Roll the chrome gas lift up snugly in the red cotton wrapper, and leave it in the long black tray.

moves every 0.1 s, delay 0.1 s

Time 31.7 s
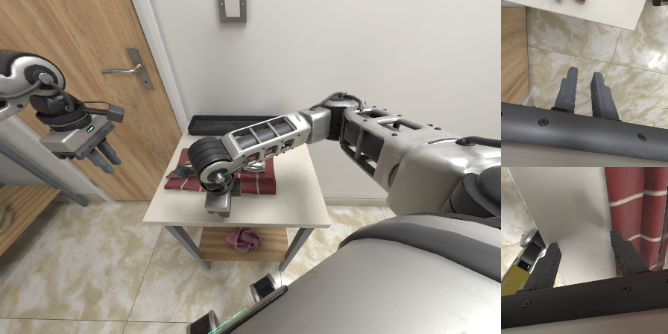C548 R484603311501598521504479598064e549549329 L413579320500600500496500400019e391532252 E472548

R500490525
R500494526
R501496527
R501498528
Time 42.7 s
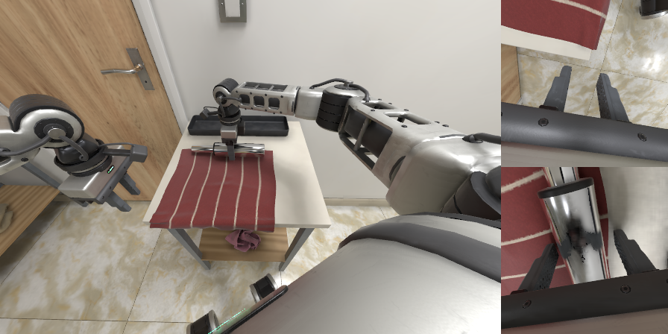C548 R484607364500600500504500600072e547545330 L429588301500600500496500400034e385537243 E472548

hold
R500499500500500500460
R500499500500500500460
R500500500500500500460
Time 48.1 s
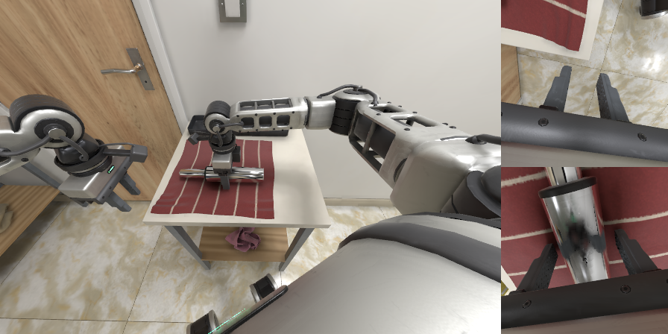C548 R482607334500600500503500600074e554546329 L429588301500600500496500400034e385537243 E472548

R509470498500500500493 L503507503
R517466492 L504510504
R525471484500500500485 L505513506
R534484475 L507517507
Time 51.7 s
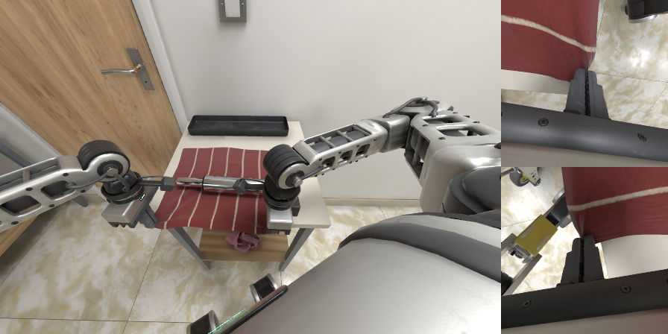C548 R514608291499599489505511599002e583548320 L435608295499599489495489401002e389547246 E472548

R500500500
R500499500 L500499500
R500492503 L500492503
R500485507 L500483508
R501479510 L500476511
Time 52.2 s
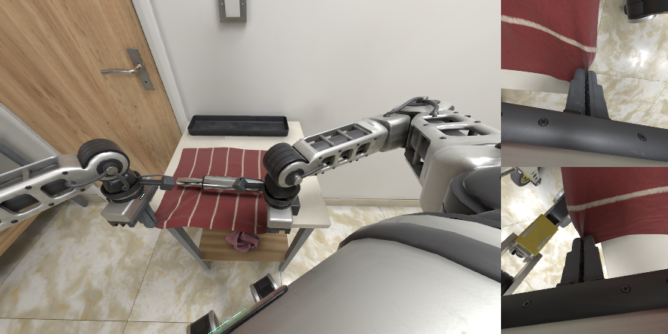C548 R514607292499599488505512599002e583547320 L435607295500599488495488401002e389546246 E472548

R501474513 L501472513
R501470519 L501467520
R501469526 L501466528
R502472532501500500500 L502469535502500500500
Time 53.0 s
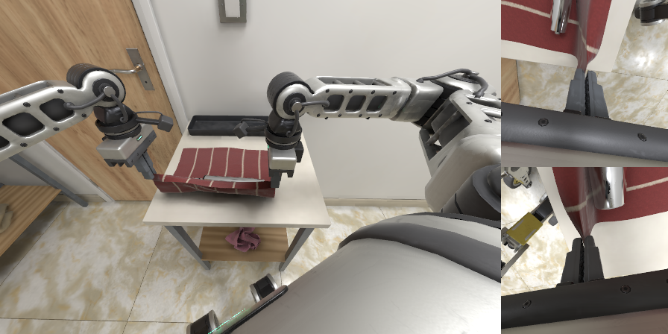C548 R516586314500600492505508600002e588537320 L436584319500600493495493400002e400534261 E472548

R502520534505500500500 L501524540
R501527523 L501534527502500501500
R500529512 L501537514
R500524503 L499533502
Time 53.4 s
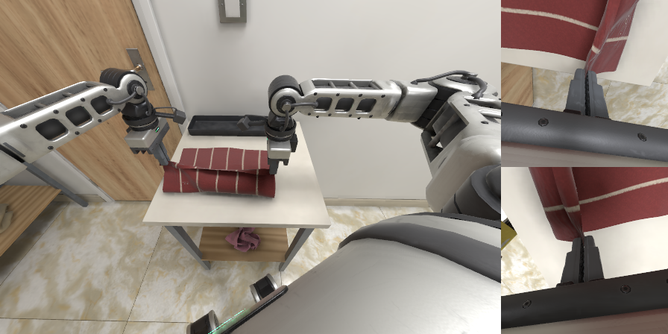C548 R516593328500600499505501600002e588538319 L437592336500600499495499400002e411537269 E472548

R500518499501500500500 L499525495
R500517501 L500518492
R500518505 L500513494
R500517507 L500513499
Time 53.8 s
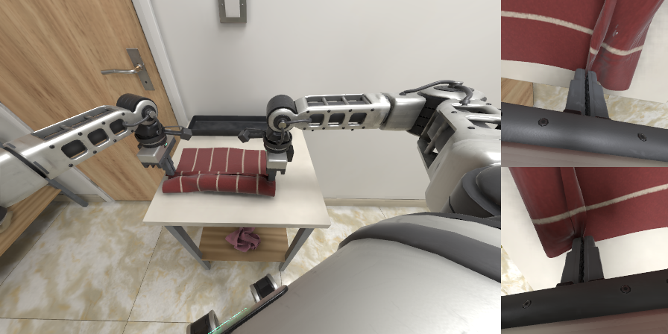C548 R516603329500600500505500600002e587541319 L437604335499600500495500400002e411543268 E472548

R501515506500500500511 L499512504500500500511
R501509503 L499508503
hold
hold
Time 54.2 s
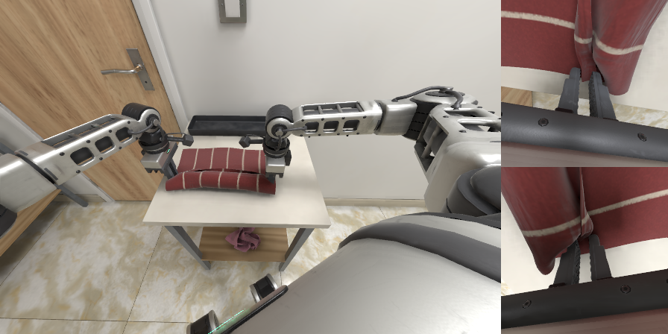C548 R516609332500600500505500600013e587543319 L437609335500600500495500400013e412545268 E472548

hold
hold
hold
hold
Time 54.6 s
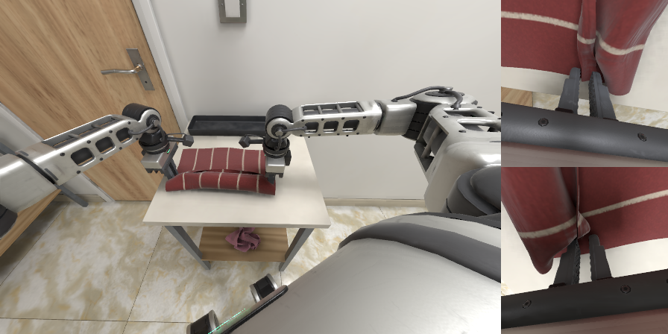C548 R516609332500600500505500600013e587543319 L437609335500600500495500400013e412545268 E472548

hold
hold
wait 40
R501500500500500500505 L500500501500500500505
R505498502 L496498502
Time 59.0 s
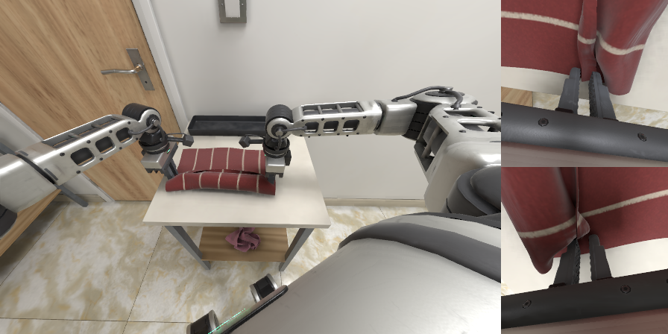C548 R516609332500600500505500600017e587543319 L437609335500600500495500400017e412545268 E472548

R509495503 L492494504
R514488503 L486488504
R515480501 L483482503
R506468495 L485476500
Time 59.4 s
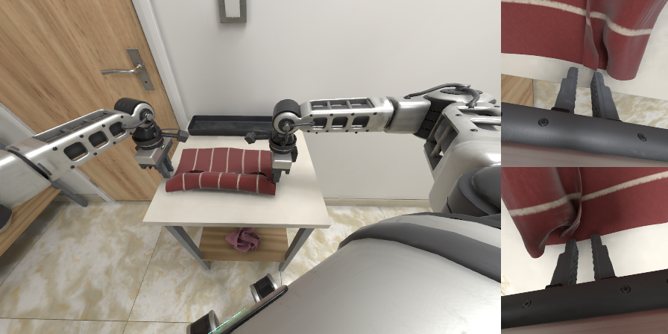C548 R521605333500600500505500600018e590541317 L432605337500600500495500400018e412544268 E472548

R493461488501500500513 L490473496
R479468483503500499500 L491473493
R468482478505500499524e472498519 L490475491
R461493476507500499500e461500523 L487478488
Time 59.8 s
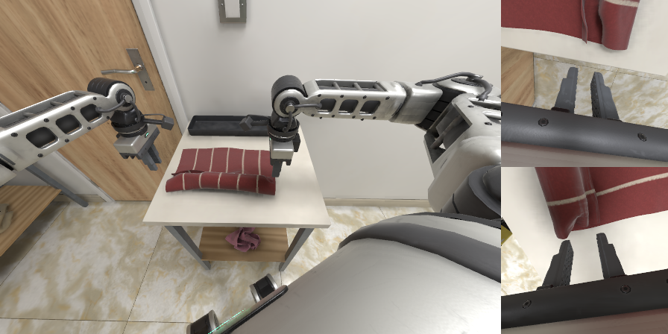C548 R516591327500600504505496600044e589538318 L427593335500600500495500400018e407538266 E472548

R459498474508500500514e453504522 L485481484
R458501474508500500500e447508519 L484483482
R459503475508500500505 L484485481
R462509477506500500500 L483487481
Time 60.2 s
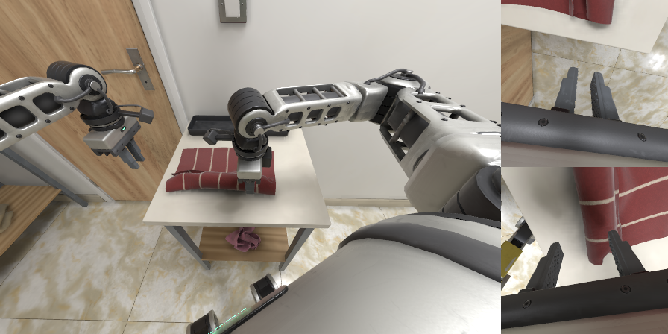C548 R498590316501599516505484599064e569539328 L421585328500600500495500400018e399534260 E472548

R465514479504500500500 L483488482
R471516483 L487490485
R478515487 L491493489
R489509493 L495497495
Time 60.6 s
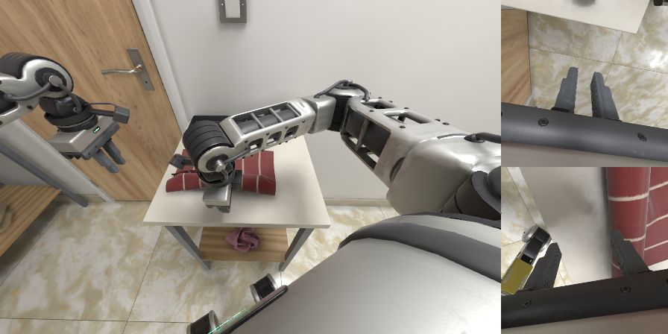C548 R484596308501598521505479598064e548544330 L414580321500600500495500400018e392532253 E472548

R497503498 L499499499
R500501500
hold
R500503501
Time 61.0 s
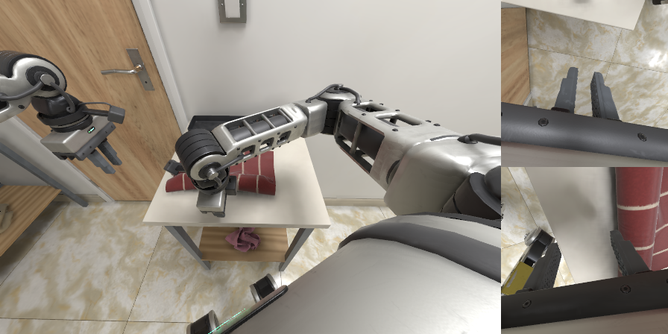C548 R482598306501598521505479598064e544546330 L413579320500600500495500400018e391532252 E472548

R501515504
R501525509
R501516516
R501500521
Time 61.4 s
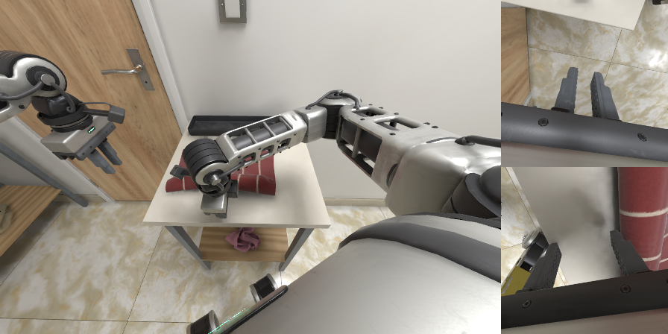C548 R482605309501598521505479598064e546548329 L413579320500600500495500400018e391532252 E472548

R501489523
R501487524
R501490525
R501494527
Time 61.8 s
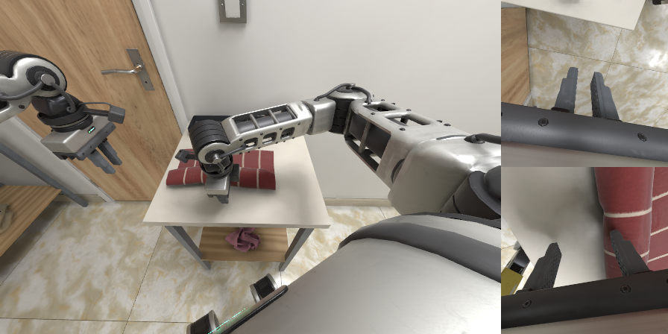C548 R483601320501598521505479598064e550546330 L413579320500600500495500400018e391532252 E472548

R502497528
R502498528
R501501527
R501504527
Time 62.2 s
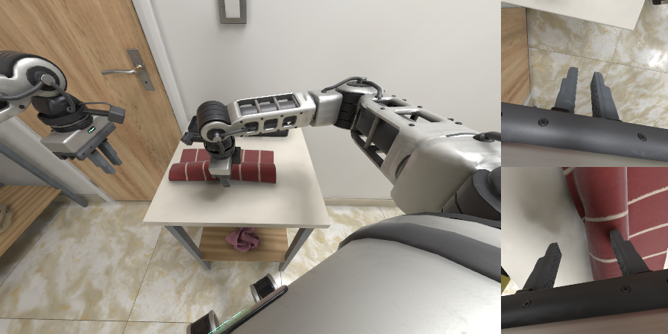C548 R483598332501598521505479598064e554543330 L413579320500600500495500400018e391532252 E472548

R502507527
R502508526
R501511524
R501511524
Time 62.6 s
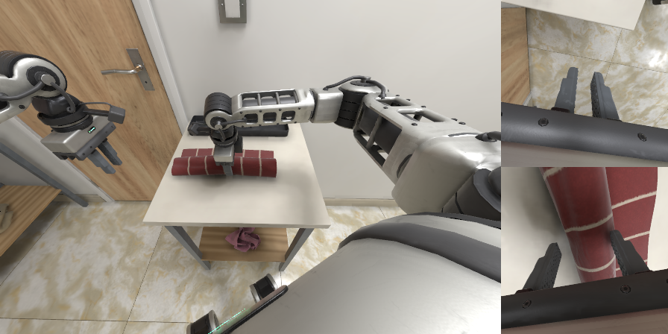C548 R484601344501598521505479598064e555543330 L413579320500600500495500400018e391532252 E472548

R501502523
R501491522
R501485523
R501486523
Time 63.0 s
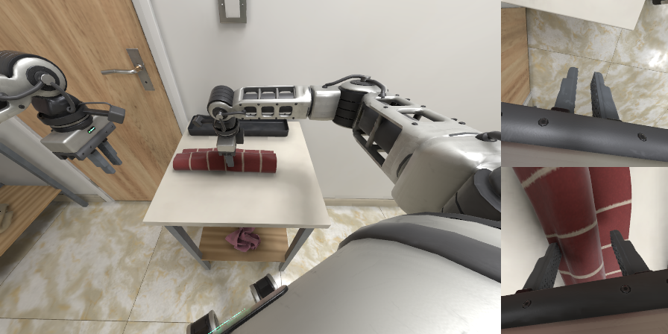C548 R484600354501598521505479598064e555542330 L413579320500600500495500400018e391532252 E472548

R501489524
R501492526
R501496527
R501499527
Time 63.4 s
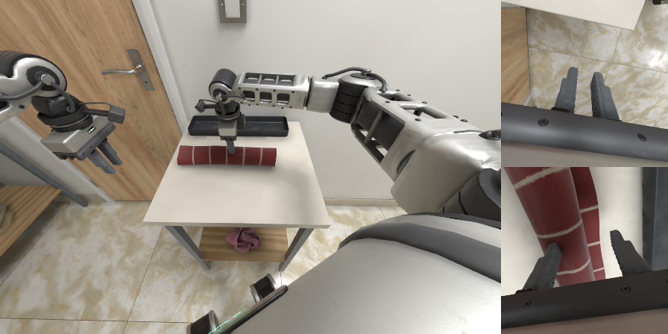C548 R485596365501598520505480598064e553540331 L413579320500600500495500400018e391532252 E472548

R501500527
R501500526
R501496518
R500490505
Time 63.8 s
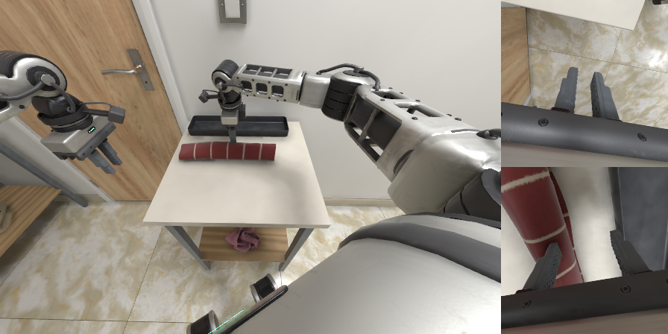C548 R486594376501598520505480598064e549539331 L413579320500600500495500400018e391532252 E472548

R498490478
R497495455
R498500445
R498502445
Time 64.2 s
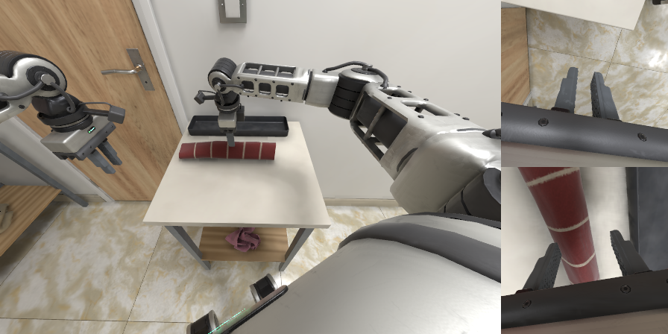C548 R485591364501598521505479598064e552538331 L413579320500600500495500400018e391532252 E472548

R499508453e507503499
R499513464e503505499
R499510480e499502500
Re499501500
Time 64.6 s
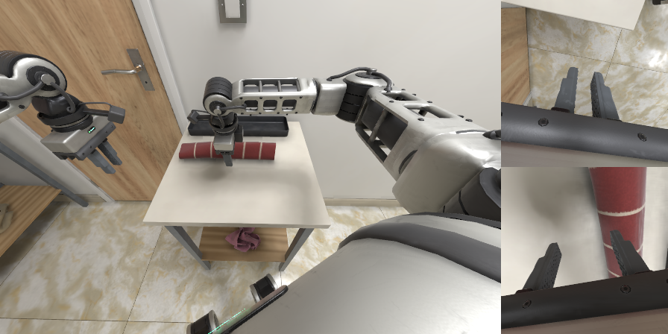C548 R484595346501598521505479598064e556539331 L413579320500600500495500400018e391532252 E472548

R500500499
hold
R501502500
R501512504
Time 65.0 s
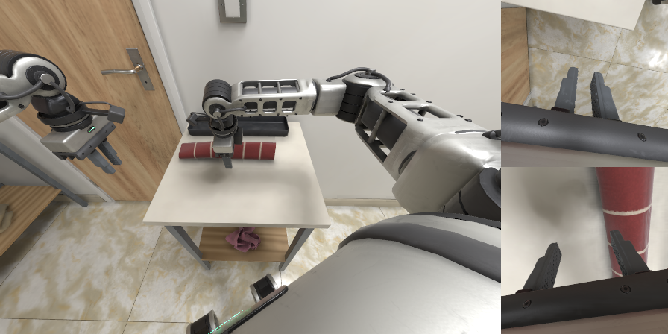C548 R484595345501598521505479598064e555539331 L413579320500600500495500400018e391532252 E472548

R501520508
R501513515
R502500522
R502495526
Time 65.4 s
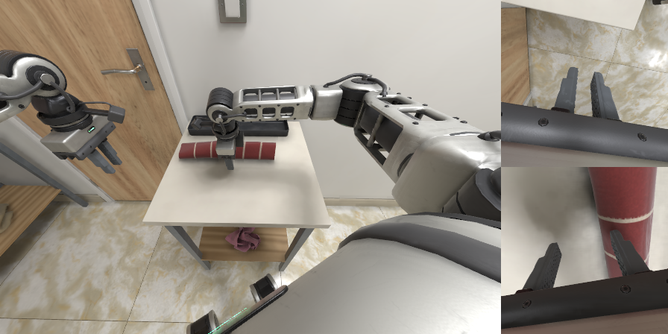C548 R485600350501598521505479598064e555542330 L413579320500600500495500400018e391532252 E472548

R501497528
R501500527
R502501527
R502504526
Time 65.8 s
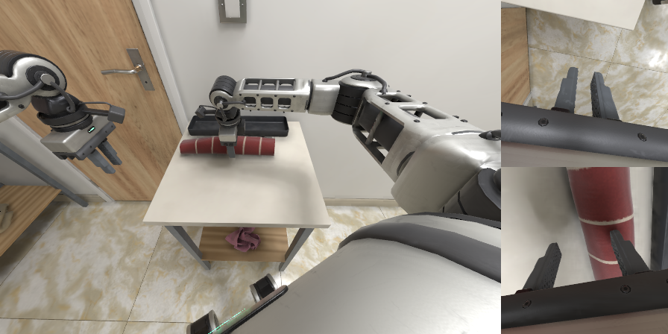C548 R485598362501598521505479598064e554540331 L413579320500600500495500400018e391532252 E472548

R501507526
R501510525
R501512524
R501515522
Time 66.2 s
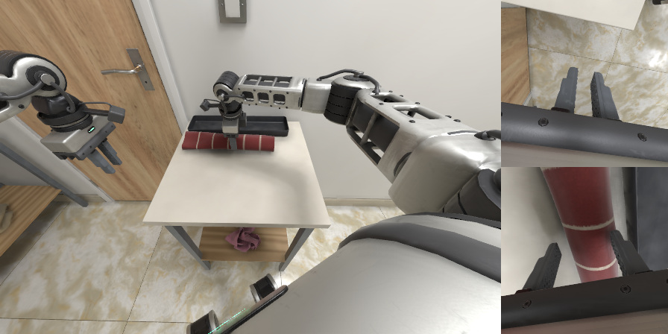C548 R486601374501598521505479598064e551540331 L413579320500600500495500400018e391532252 E472548

R501515519
R501509512
R500503505
hold
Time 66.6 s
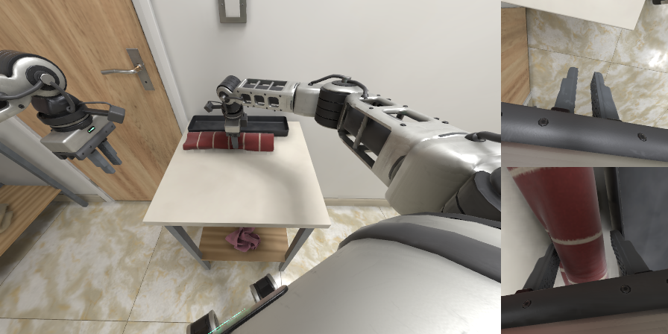C548 R486606381501598520505480598064e546543330 L413579320500600500495500400018e391532252 E472548

R500501500501500500460
R500500500500500500460
R500500500500501500490
R500500500500500500490
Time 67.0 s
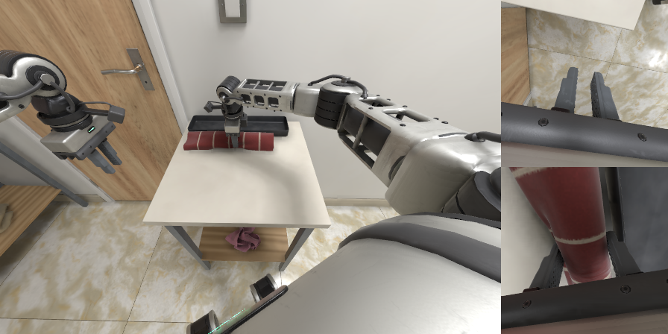C548 R486606380501598520505480598052e546543330 L413579320500600500495500400018e391532252 E472548

R500499500500500500490
R500495500
R500488500
R500472501
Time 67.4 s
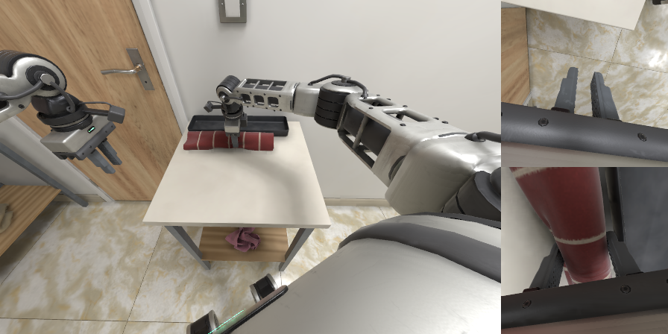C548 R486605380501598520505480598052e546543330 L413579320500600500495500400018e391532252 E472548

R499459500
R499456499
R499463499
R500478500
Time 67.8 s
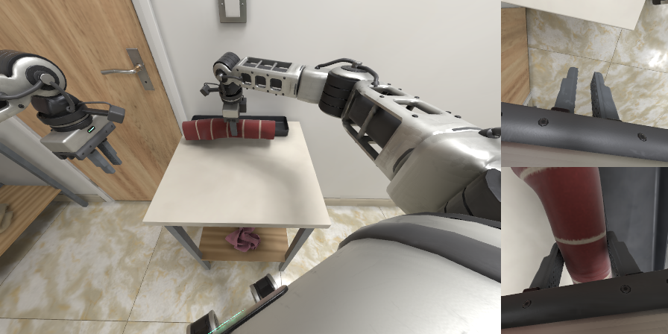C548 R486590380501598520505480598052e547537331 L413579320500600500495500400018e391532252 E472548

hold
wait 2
L500500499
hold
hold
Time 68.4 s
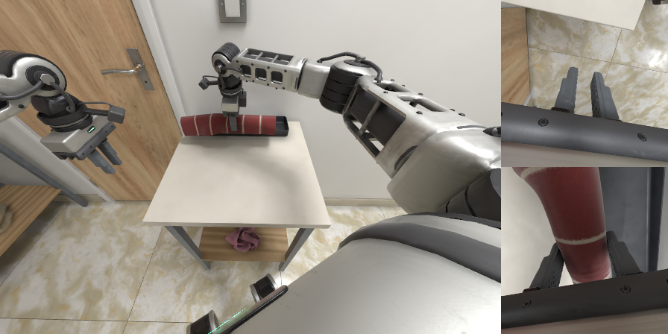C548 R486587380501598520505480598052e547534331 L413579320500600500495500400018e391532252 E472548

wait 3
R507494510502499500500
R514491521504498500500
R519489531506498500500
R517490535507498500500
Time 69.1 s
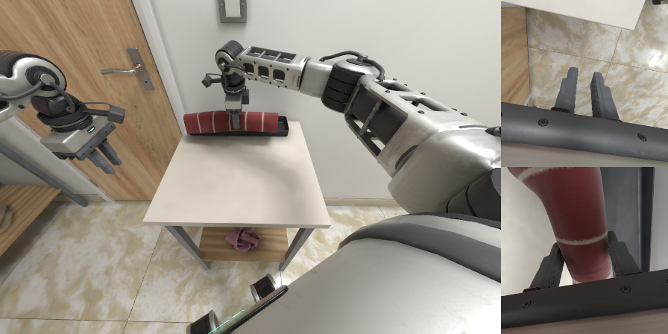C548 R489586385501597523504477597052e548534331 L413579320500600500495500400018e391532252 E472548

R512494539508498499500
R505500540507499499500
R502511533506500500500
R501522522504500500500
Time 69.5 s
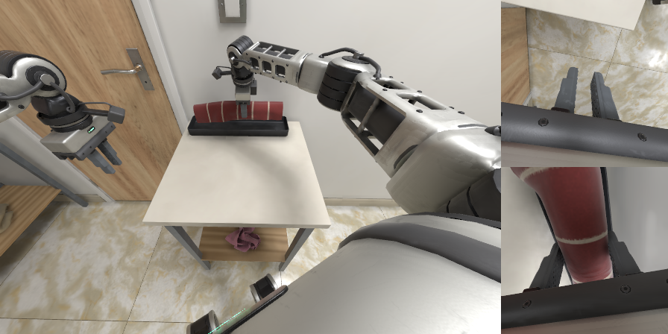C548 R495585402501595532501468595052e544533331 L413579320500600500495500400018e391532252 E472548

R501529511
R500531502499500500500
R499526497497500500500
R499519495496500500500
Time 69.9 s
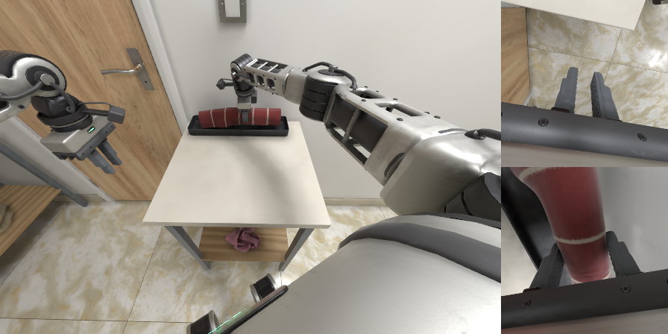C548 R495597408501594534501465594052e536539330 L413579320500600500495500400018e391532252 E472548

R499512495
R500507497
hold
hold
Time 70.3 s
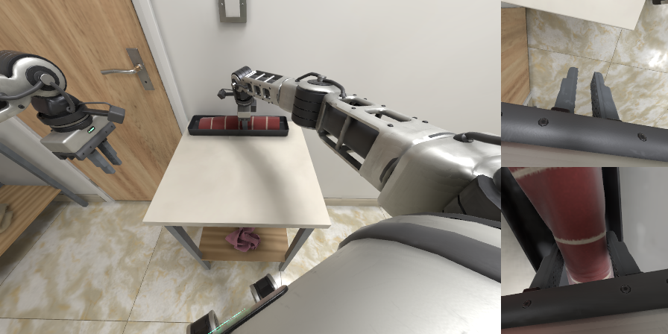C548 R495605406500595531501469595052e533542329 L413579320500600500495500400018e391532252 E472548

hold
hold
R500500500500500500510
R500500500500500500509
R500501499
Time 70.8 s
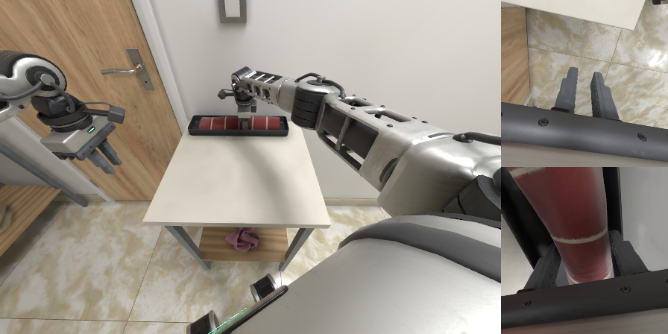C548 R495605407500595531501469595062e533542329 L413579320500600500495500400018e391532252 E472548

R501500499
R501499499
hold
hold
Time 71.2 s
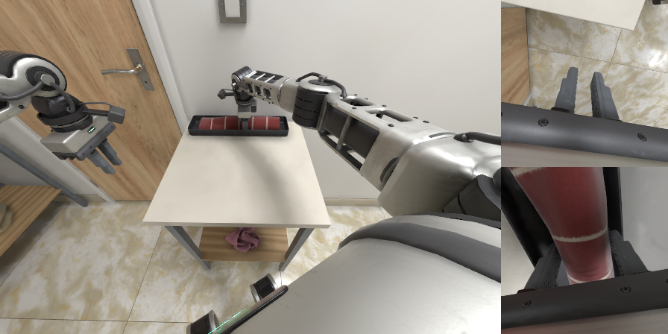C548 R495604406500595531501469595061e534542329 L413579320500600500495500400018e391532252 E472548

hold
hold
hold
hold
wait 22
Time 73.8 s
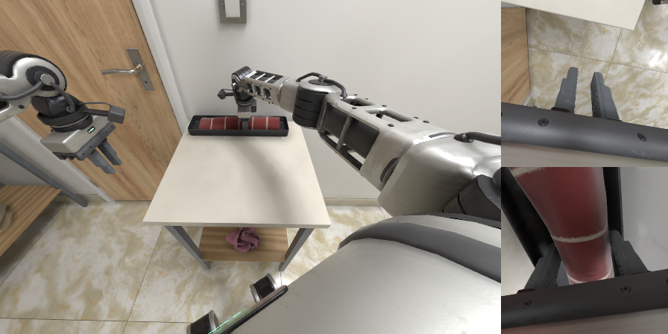C548 R495604406501595531501469595061e534542329 L413579320500600500495500400018e391532252 E472548

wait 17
R500499500
R500493498
R500485495
R500478493
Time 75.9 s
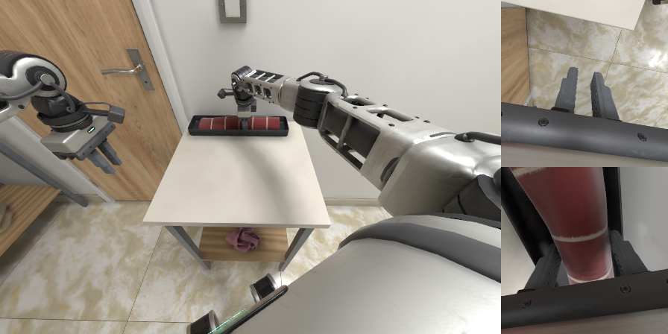C548 R495603406501595531501469595061e535541330 L413579320500600500495500400018e391532252 E472548

R500474491
R500469485
R499465477499500500512
R499470466
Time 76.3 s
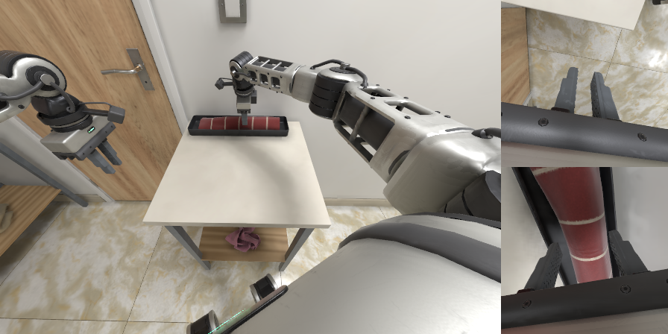C548 R495592401501595531501469595061e544536331 L413579320500600500495500400018e391532252 E472548

R498477458500500500510
R498482454
R498484454499500500507
R498487460
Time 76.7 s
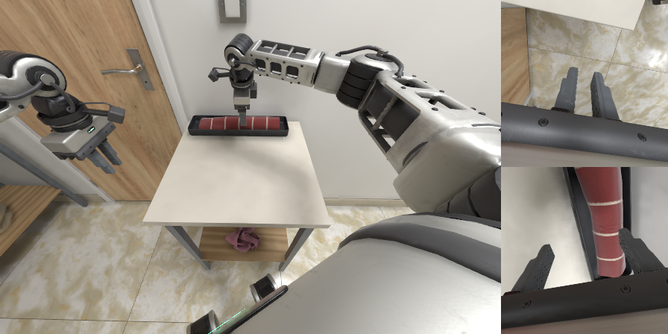C548 R494580384501595532501468595083e556532331 L413579320500600500495500400018e391532252 E472548

R498490468
R498495481
hold
R500500500
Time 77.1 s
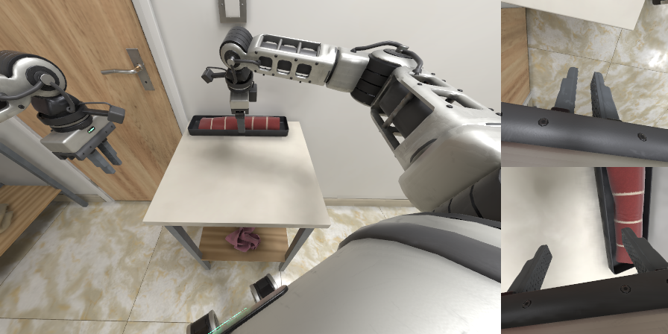C548 R493576370500595531501469595090e561530331 L413579320500600500495500400018e391532252 E472548

hold
R500500500
hold
hold
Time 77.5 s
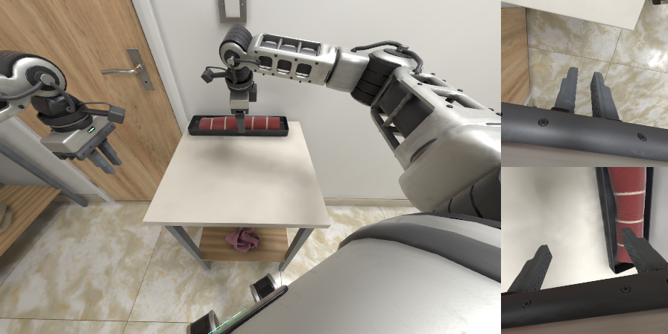C548 R493576370500595531501469595090e561530331 L413579320500600500495500400018e391532252 E472548

hold
hold
hold
hold
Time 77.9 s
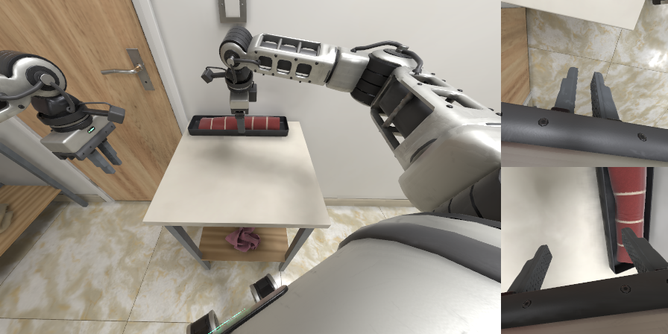C548 R493576370500595531501469595090e561530331 L413579320500600500495500400018e391532252 E472548

hold
hold
hold
hold
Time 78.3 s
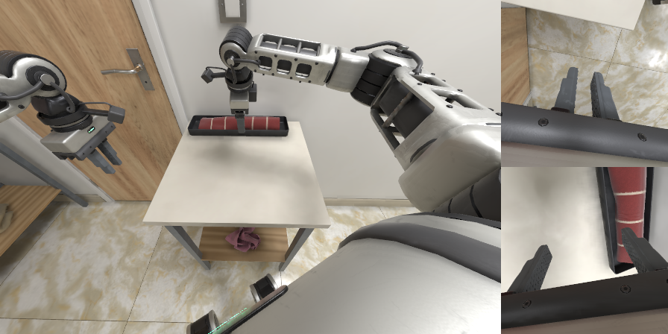C548 R493576370500595531501469595090e561530331 L413579320500600500495500400018e391532252 E472548

done
